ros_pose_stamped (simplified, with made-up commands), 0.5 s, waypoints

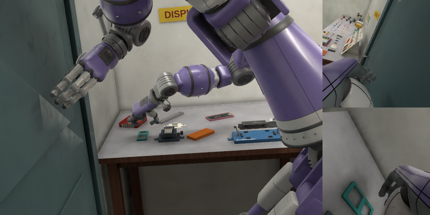R 480 -318 47, 9 -49 -87, 98 18 0, 26, tips 16 19 107, 16 75 107, 6 43 74, -10 40 66. L 460 302 361, 80 23 -55, 32 -95 7, 96, tips 15 12 123, 21 -106 124, 4 -106 125, -13 -107 122. Base. Camera 27 1064 545, 25 -92 -29, -97 -24 -9
right_pose: {position: {x: 0.4796, y: -0.3180, z: 0.0465}, orientation: {x: 0.617, y: 0.743, z: -0.166, w: 0.199}}
right_gripper: {position: 0.0258}
right_thumb: {thumb_x: 0.0163, thumb_y: 0.0185, thumb_z: 0.1066}
right_index: {index_x: 0.0163, index_y: 0.0753, index_z: 0.1073}
right_middle: {middle_x: 0.0064, middle_y: 0.0434, middle_z: 0.0742}
right_ring: {ring_x: -0.0102, ring_y: 0.0402, ring_z: 0.0658}
left_pose: {position: {x: 0.4596, y: 0.3019, z: 0.3614}, orientation: {x: -0.866, y: -0.157, z: -0.472, w: 0.048}}
left_gripper: {position: 0.0960}
left_thumb: {thumb_x: 0.0150, thumb_y: 0.0120, thumb_z: 0.1231}
left_index: {index_x: 0.0211, index_y: -0.1056, index_z: 0.1242}
left_middle: {middle_x: 0.0040, middle_y: -0.1062, middle_z: 0.1253}
left_ring: {ring_x: -0.0126, ring_y: -0.1069, ring_z: 0.1215}
base: {forward: 0.0000, left: 0.0000, turn_left: 0.000}

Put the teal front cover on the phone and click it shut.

right_pose: {position: {x: 0.4933, y: -0.3187, z: 0.0141}, orientation: {x: 0.614, y: 0.745, z: -0.165, w: 0.200}}
right_thumb: {thumb_x: 0.0160, thumb_y: 0.0183, thumb_z: 0.1068}
right_index: {index_x: 0.0163, index_y: 0.0749, index_z: 0.1077}
right_middle: {middle_x: 0.0064, middle_y: 0.0437, middle_z: 0.0737}
right_ring: {ring_x: -0.0102, ring_y: 0.0401, ring_z: 0.0657}
left_pose: {position: {x: 0.4593, y: 0.3019, z: 0.3615}, orientation: {x: -0.866, y: -0.157, z: -0.472, w: 0.048}}
base: {forward: -0.0002, left: 0.0001, turn_left: 0.000}
